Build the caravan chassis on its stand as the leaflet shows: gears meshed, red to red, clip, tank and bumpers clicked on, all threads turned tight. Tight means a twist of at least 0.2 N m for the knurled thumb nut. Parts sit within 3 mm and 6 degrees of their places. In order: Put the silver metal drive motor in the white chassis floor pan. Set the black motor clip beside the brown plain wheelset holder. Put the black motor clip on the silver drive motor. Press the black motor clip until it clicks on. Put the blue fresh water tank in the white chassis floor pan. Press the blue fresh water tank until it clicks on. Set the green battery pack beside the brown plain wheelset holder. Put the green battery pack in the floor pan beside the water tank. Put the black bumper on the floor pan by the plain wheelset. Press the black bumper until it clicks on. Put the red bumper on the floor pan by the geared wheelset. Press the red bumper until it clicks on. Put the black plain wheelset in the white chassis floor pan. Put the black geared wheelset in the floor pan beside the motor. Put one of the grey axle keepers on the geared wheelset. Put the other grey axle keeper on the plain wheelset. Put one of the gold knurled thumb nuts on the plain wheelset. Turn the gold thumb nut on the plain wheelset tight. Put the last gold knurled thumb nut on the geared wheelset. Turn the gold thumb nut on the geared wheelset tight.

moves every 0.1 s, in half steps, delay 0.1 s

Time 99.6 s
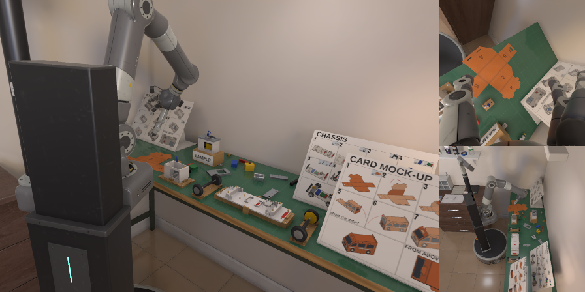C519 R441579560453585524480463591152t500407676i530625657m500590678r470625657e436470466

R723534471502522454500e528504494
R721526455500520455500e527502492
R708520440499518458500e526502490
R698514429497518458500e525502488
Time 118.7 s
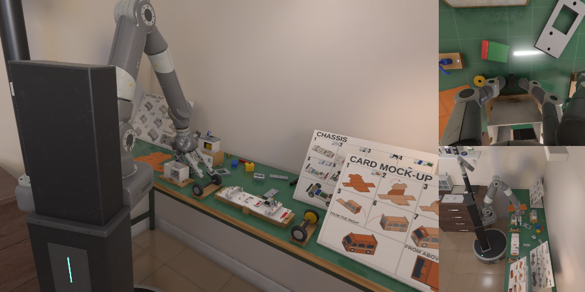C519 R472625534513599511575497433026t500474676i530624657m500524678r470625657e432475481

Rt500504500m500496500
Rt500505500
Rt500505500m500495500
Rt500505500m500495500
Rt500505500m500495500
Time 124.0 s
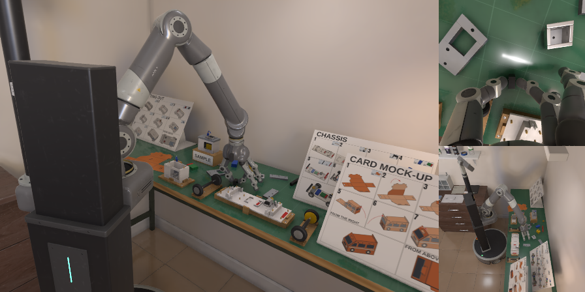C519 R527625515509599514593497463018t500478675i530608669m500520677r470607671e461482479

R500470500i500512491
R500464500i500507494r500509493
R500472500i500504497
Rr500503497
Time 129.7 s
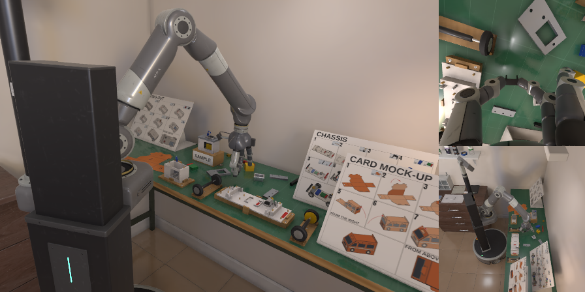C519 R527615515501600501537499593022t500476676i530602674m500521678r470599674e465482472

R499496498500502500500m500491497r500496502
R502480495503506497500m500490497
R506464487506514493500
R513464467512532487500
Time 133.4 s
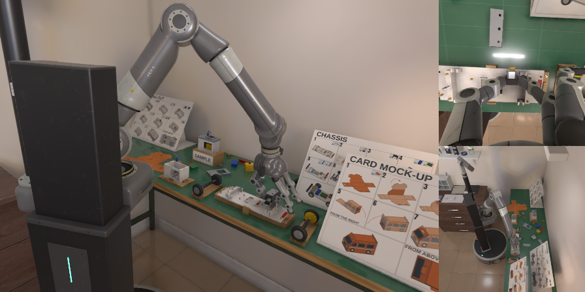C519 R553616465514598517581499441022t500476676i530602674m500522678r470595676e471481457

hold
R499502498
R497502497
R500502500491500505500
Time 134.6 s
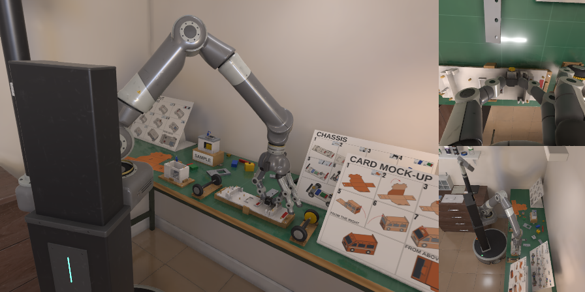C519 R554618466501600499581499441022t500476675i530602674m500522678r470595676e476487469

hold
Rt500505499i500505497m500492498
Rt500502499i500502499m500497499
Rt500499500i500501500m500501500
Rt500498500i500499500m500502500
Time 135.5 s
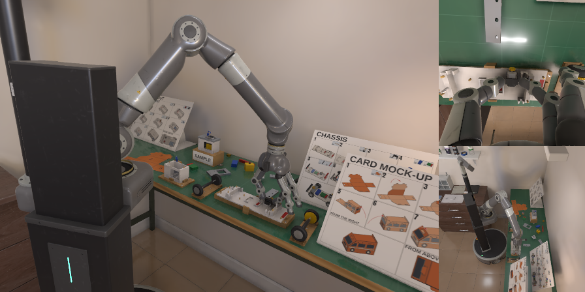C519 R554618466501600499581499441030t500472676i530603673m500525678r470597676e476487469

R500498500i500515490r500521487
R500490500i500511492r500517488
R500480500i500509493r500509493
R500474500i500507494r500508494
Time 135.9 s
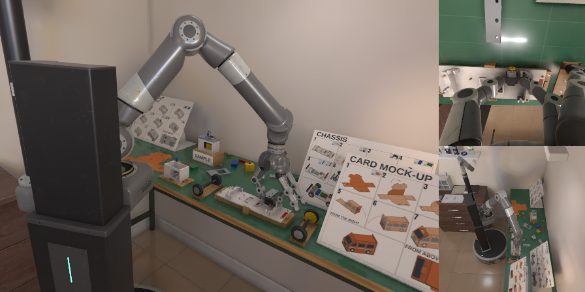C519 R554616466501600499581499441031t500472676i530618663m500526678r470618663e475486468

R500472500r500506495
R500484500i500504496r500505496
R498494501
Ri500504496
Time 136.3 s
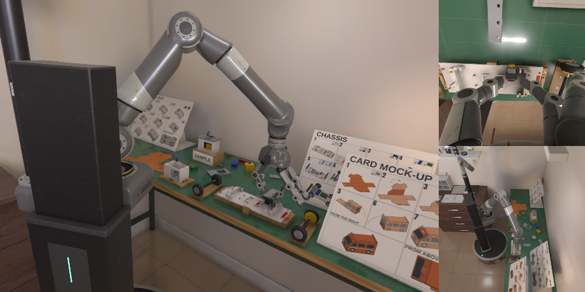C519 R554612466501600499581499441031t500472676i530621661m500526678r470624657e473485468

hold
Rt500504500i500504496m500495500r500500499
Rt500505500
Rm500494500r500501499
R503500501t500505500m500494500
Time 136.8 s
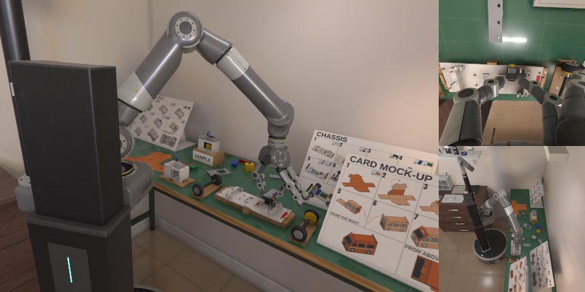C519 R554612466501600499581499441024t500475676i530620661m500522678r470624657e473485468

Rt500505500m500494500
Rm500494500
R502498499501500502500t500505500m500494500
Rt500505500m500494500
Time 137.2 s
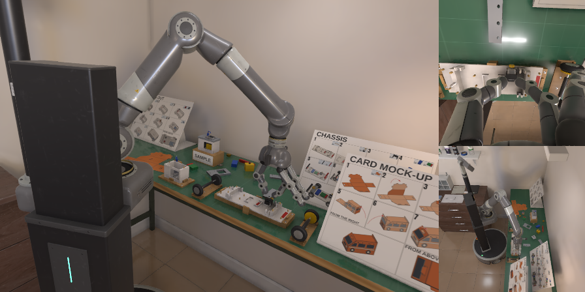C519 R554612466501600499581499441012t500480676i530620661m500515678r470625657e474485468

Rm500494499
Rt500505500m500494499
R500500500t500505500m500496500
R500506500
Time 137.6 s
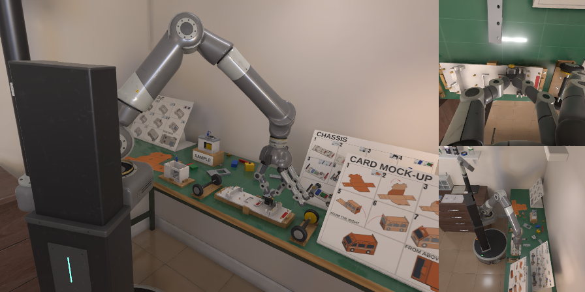C519 R554612466500600499581500441000t500485676i530620661m500508678r470625657e474485468

R500514500t500505500
R500516500t500502499m500496498
R500514500t500510496i500502498m500484493r500495504
R500512500t500505498i500494505m500490496r500493506
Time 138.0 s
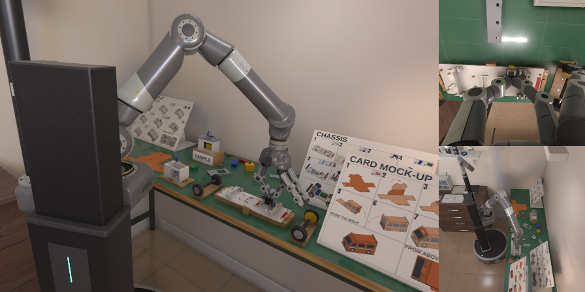C519 R554615466500600499581500441000t500488676i530620662m500508678r470625657e475487468

R499514498t500506497i500495504m500489495r500493506
R500520500t500515493i500498502m500476487r500492506
R500524500t500524488i500498501m500465478r500492506
Rt500524487i500497502m500464477r500492506
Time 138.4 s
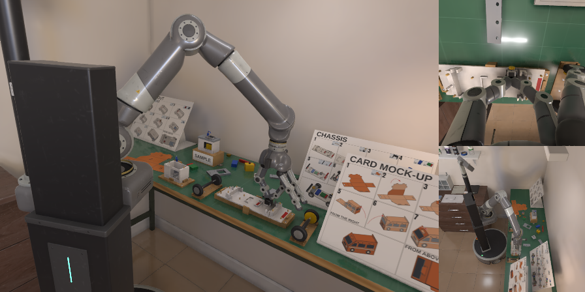C519 R554615466500600500581500441000t500489675i530614666m500506677r470615664e476487468

Rt500523488i500496503r500492505
Ri500493505r500492505
Ri500495503m500465478r500492505
Ri500498501r500492504
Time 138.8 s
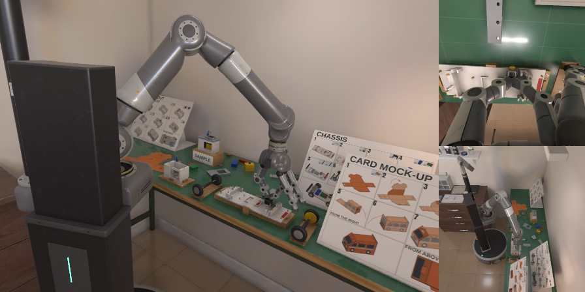C519 R554615466500600500581500441000t500489674i530608670m500505677r470606671e476487468

Rr500494503
Ri500499500r500497501
R501512497t500516493i500503498m500475486r500506497
R501502497t500502498i500512491m500495496r500516490
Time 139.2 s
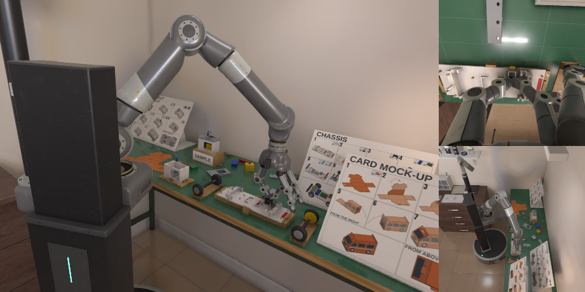C519 R554615466500600500581500441000t500489674i530606671m500506677r470599674e476487468

R502490499t500492501i500515489m500510501r500520486
R502478499t500492501i500513490m500511501r500516489
R500468500i500509493r500511491
R498470501t500496501r500506495
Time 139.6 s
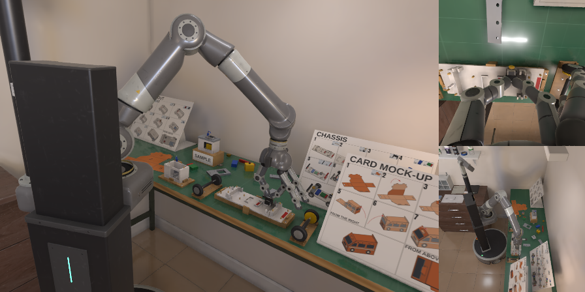C519 R554612466500600500581500441008t500483675i530621660m500514678r470621660e473485468

R500478500r500502498
R500488500r500505496
R500496500
Rr500503497
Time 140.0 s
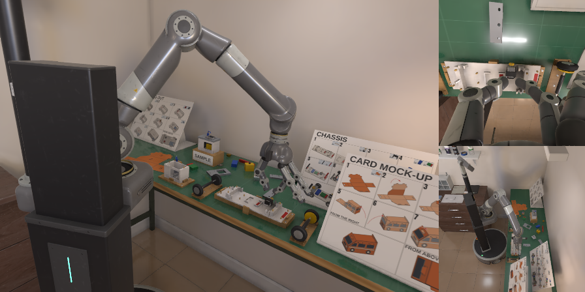C519 R554608466500600500581500441013t500481676i530624658m500517678r470623659e472484467

R500500500
hold
R499498503502502499500t500496500m500504500
R492494523505508492500t500487500m500513500
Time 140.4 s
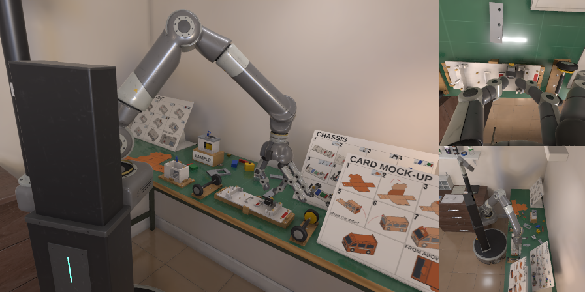C519 R554608466500600500580500440014t500480676i530624658m500518678r470625657e472484467

R484488547512514480500t500479500m500520500
R475490579521524470500t500477500m500522500
R467496603529532465500
R465500614532536466500
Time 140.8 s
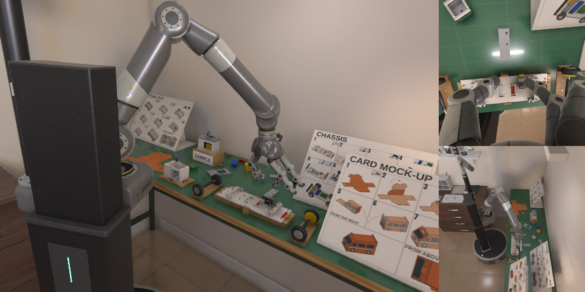C519 R550606483521597513568495427059t500458676i530624658m500540678r470625657e459477466

R463502620534536472500
R463502620532536483500
R465500619530534495500
R469500617527530502500e491504527
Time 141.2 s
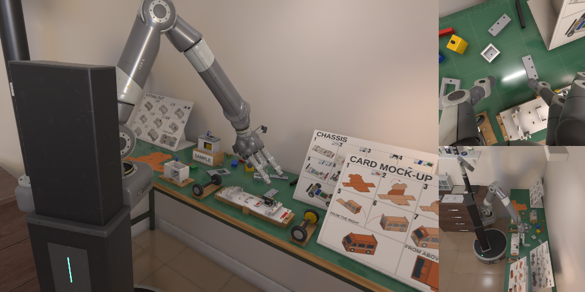C519 R543606510539588526545506411065t500454676i530624658m500543678r470625657e451474468

R472502610521528511500e491510542
R475500602515526516500e486516557
R477500590506524515500e482518563
R479502583501522514500e483522562
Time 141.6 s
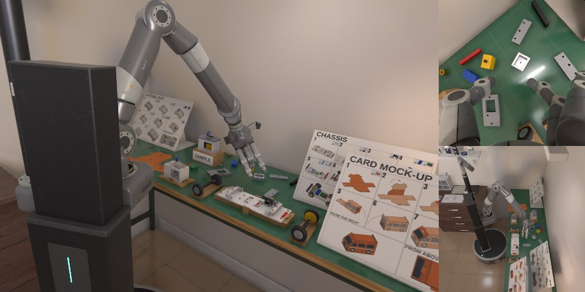C519 R537606532536589527524520405065t500454676i530624658m500543678r470625657e448478480

R480504585496524517500e485530570
R480504592488528520500e478546592
R478506599483530522500e478562603
R476510599479530519500e490574601
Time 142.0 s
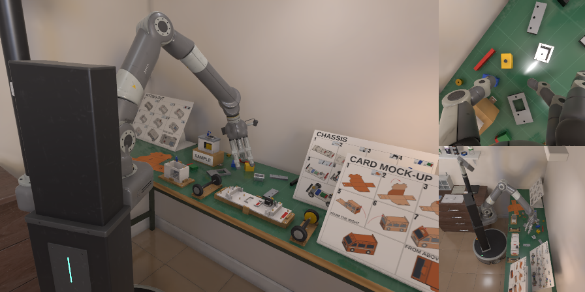C519 R532608552526595514500514401066t500454676i530624658m500543678r470625657e444488499

R481514593477530518500e501584596
R482522576480526514500e510582580
R488536546488514509500
R495534519497506503500
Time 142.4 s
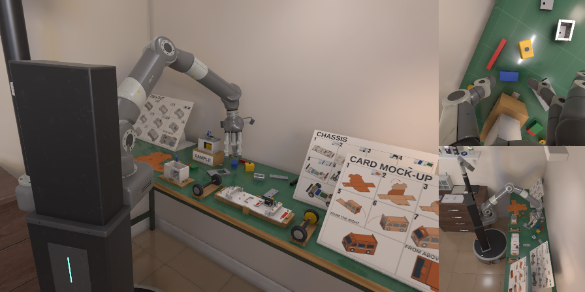C519 R528613568517598495481498402066t500454676i530624658m500543678r470625657e445504516

R500516504
R500504500
hold
hold
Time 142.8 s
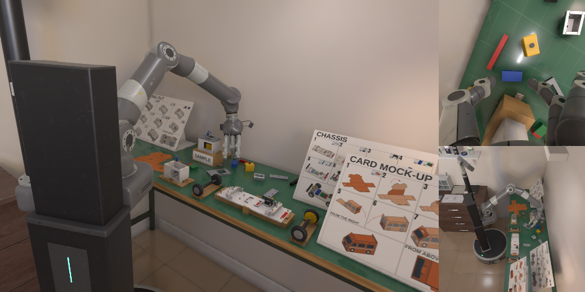C519 R528615569517598495480499402066t500454676i530624658m500543678r470625657e445506517

hold
R501520497
R500540496500498500500
R500546496
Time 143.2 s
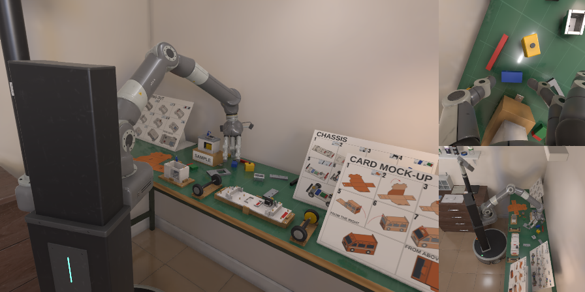C519 R528619568517598495481499402066t500454676i530624658m500543678r470625657e446507518

R499540498500500500500
R500528500
R500518500
R500508500
